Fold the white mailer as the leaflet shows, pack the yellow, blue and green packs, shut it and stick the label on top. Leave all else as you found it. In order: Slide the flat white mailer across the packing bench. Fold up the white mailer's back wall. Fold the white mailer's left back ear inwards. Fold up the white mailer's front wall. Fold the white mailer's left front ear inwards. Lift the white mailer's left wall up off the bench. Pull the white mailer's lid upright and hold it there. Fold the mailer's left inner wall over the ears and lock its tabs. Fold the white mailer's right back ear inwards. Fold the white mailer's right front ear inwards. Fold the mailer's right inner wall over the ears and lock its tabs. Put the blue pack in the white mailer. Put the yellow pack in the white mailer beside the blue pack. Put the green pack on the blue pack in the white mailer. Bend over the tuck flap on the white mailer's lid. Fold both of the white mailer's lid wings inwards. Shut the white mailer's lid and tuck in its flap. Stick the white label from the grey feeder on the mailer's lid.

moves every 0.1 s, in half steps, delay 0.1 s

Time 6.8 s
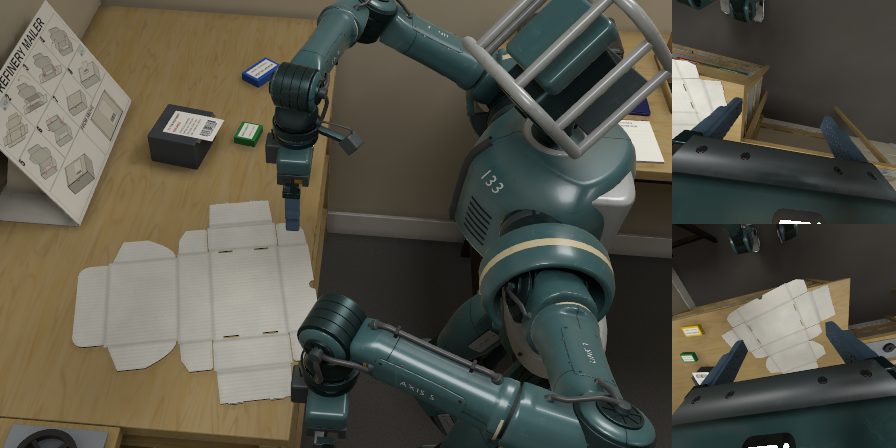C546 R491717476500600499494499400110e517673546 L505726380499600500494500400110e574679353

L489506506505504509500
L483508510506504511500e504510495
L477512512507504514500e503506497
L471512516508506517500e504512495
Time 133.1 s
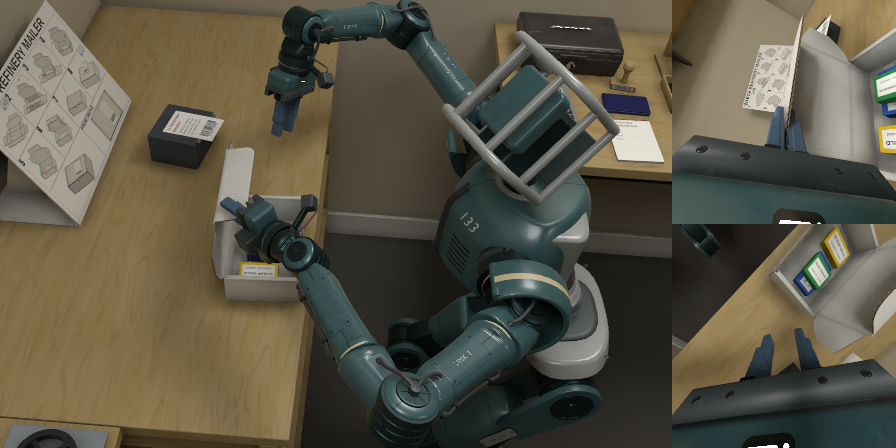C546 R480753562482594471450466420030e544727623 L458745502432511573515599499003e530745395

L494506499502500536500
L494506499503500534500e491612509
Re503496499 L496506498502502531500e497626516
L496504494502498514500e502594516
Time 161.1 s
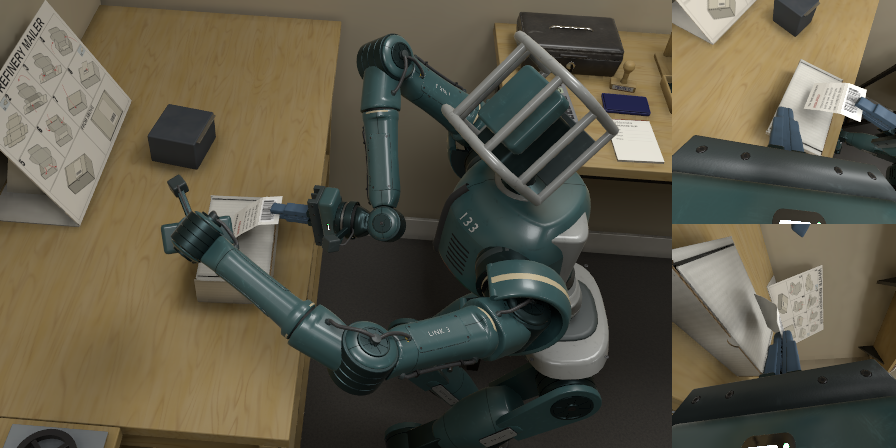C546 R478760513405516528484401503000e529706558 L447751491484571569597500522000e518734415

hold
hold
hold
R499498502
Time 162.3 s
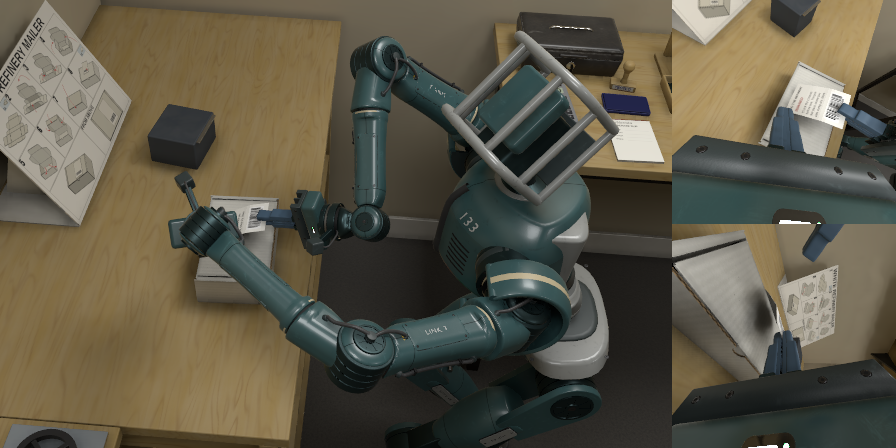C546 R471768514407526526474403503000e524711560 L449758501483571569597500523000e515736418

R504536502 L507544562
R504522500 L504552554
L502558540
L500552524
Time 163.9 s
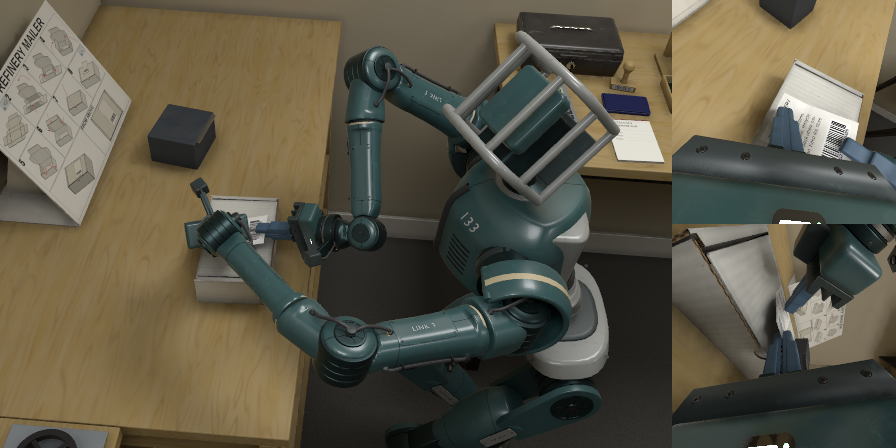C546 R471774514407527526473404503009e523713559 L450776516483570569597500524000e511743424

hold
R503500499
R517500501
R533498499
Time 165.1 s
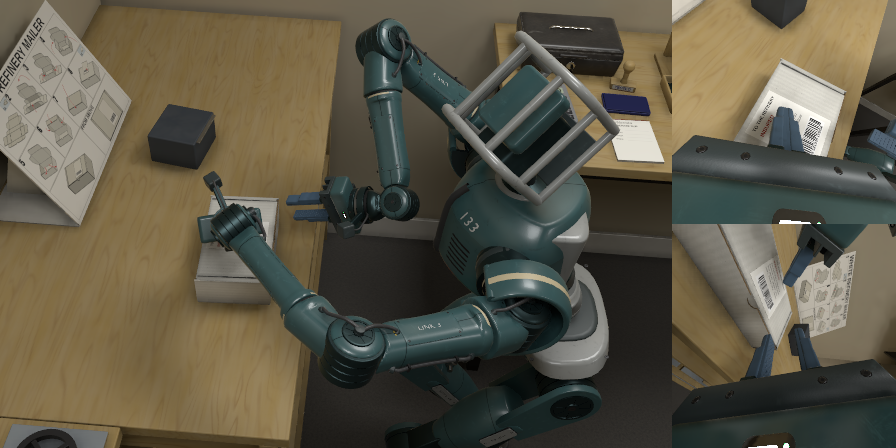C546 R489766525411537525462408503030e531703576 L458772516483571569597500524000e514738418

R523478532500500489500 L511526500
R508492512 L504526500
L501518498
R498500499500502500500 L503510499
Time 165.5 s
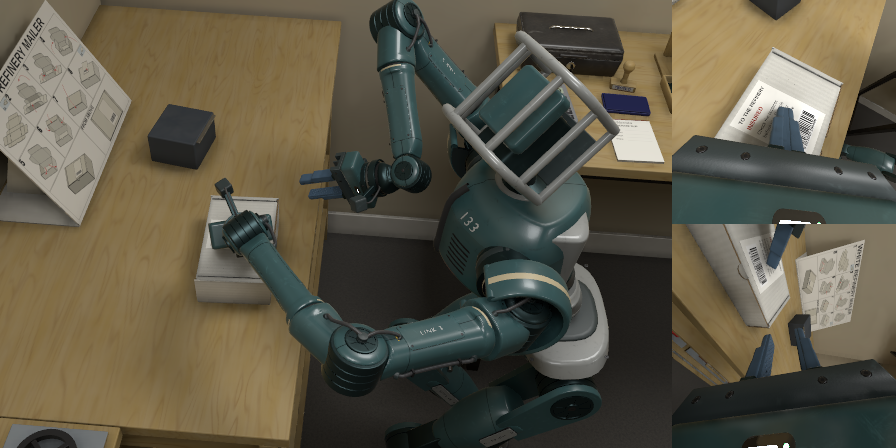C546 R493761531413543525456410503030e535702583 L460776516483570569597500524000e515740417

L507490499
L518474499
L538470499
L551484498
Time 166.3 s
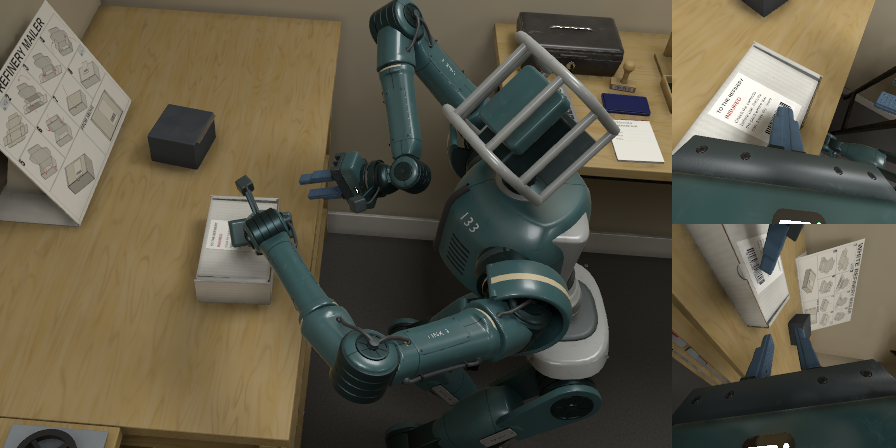C546 R493761531413543526456410503030e534702582 L470775516483571569597500524000e518737413

L502518501
hold
hold
hold
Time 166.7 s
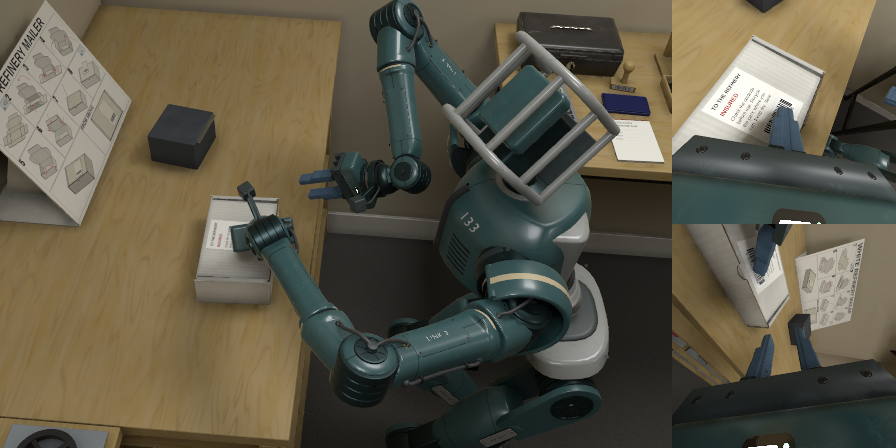C546 R493761531413543526457410503030e534702582 L470777516482570569597500524000e518738413

L505476489496500498540
L508442473494498499540e518466488
L513424451493496501540e534456473
L520436430489494500540
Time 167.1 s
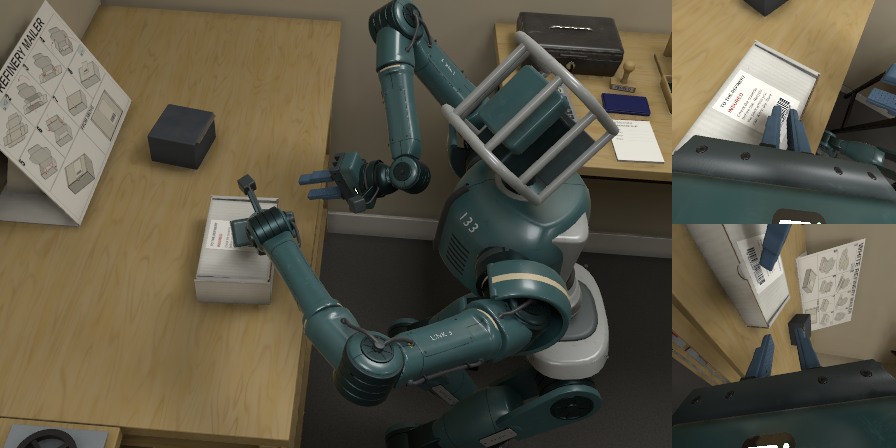C546 R493761531413543526457410503030e534702582 L472768510481572567597501526019e521733410

L522444420487494499500
L524446421487494499500
L524448421487494499500
L523448418487494499500
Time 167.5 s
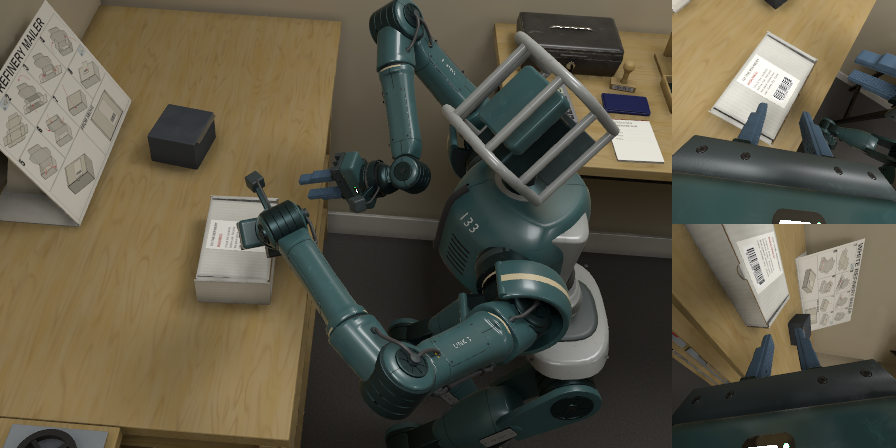C546 R493761531413543526457410503030e535702582 L476757495479577560595503530050e529729403

L523446418489494500500
L522450426489494500500
L514468454
L504488482
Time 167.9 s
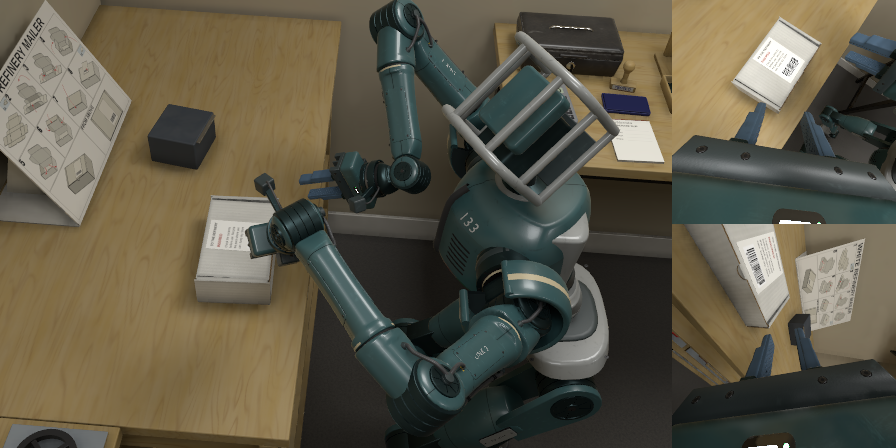C546 R493761531413543526457410503030e535702582 L480747479476581553594505534050e538727395

L499500497498500499500
hold
hold
hold
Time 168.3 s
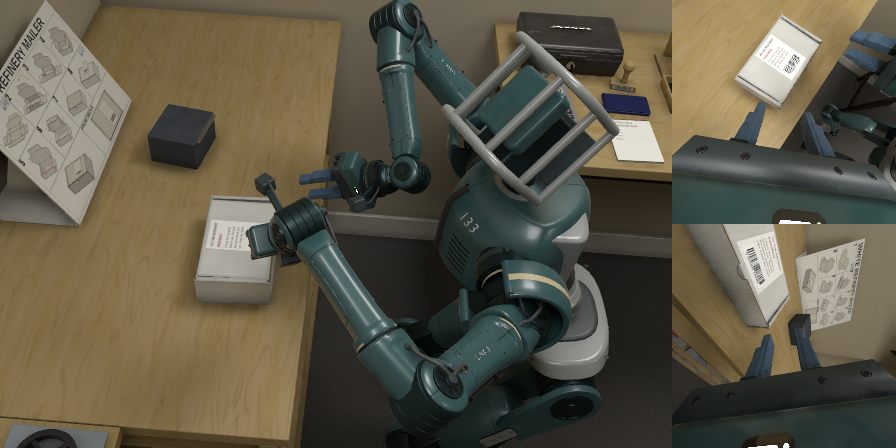C546 R493761531413543526457410503030e535702582 L481746478476582552594505534050e538727395

hold
hold
hold
hold
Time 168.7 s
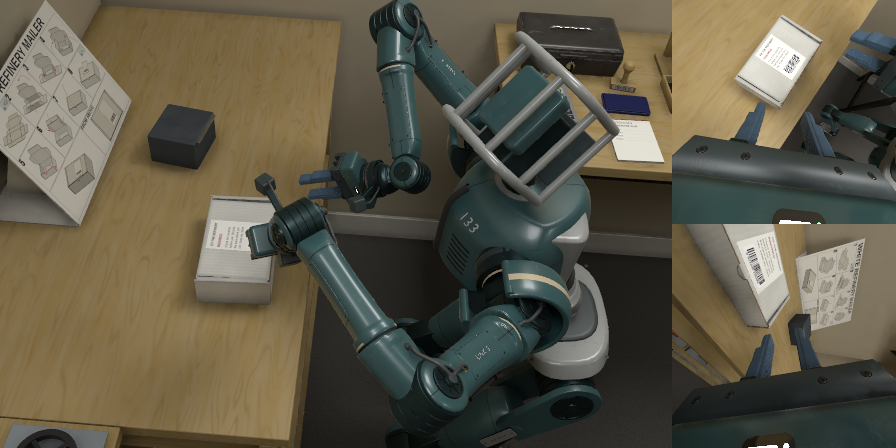C546 R493761531413543526457410503030e535702582 L481746478476582552594505534050e538727395

hold
hold
hold
hold
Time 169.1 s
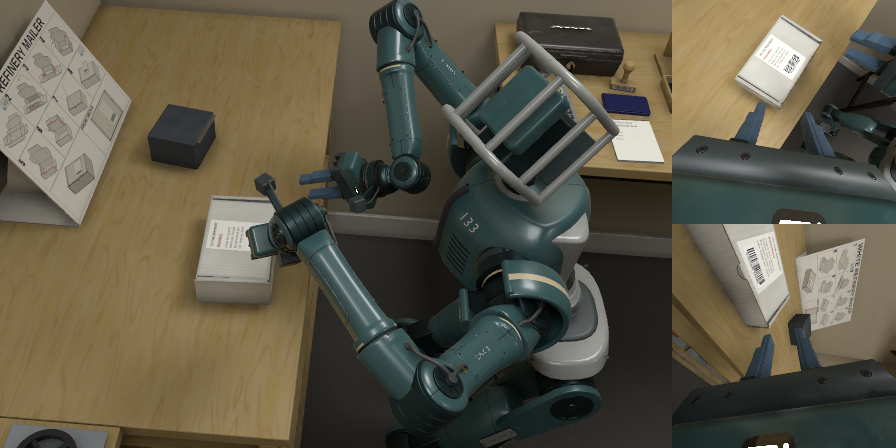C546 R493761531413543526457410503030e535702582 L481746478476582552594505534050e538727395

done
